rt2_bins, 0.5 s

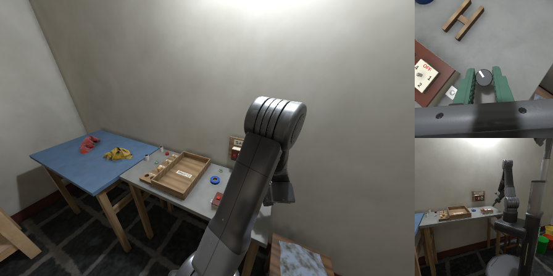R 436 -283 93, 60 14 -79, 21 -98 -1, 24. Base. Camera -78 -6 720, 88 -4 -47, -4 -100 0

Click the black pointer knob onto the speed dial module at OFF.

0 126 151 132 131 127 58 228 128 128 128
